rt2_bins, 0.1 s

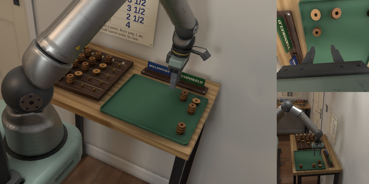R 518 -227 942, 0 0 -100, -100 -4 0, 46. Base. Camera -352 -443 1526, 75 31 -59, 44 -89 9

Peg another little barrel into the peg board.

0 131 119 123 128 128 128 149 128 128 128
